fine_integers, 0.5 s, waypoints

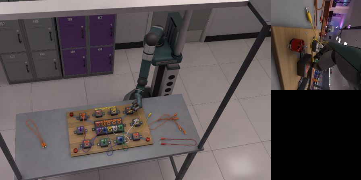R 376 497 52, 75 23 -62, -26 96 5, 0, tips 14 36 124, 17 57 125, 7 45 63. Base. Camera 830 1697 1846, -23 -60 -77, -96 25 10
37579,49689,5227,-2654,22253,1963,13,1403,3577,12412,1666,5675,12541,693,4505,6301,0,0,0

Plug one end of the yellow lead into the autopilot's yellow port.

37586,49719,4841,-3172,22164,1510,0,1582,3891,12331,1600,5367,12404,676,4407,6615,3,0,1
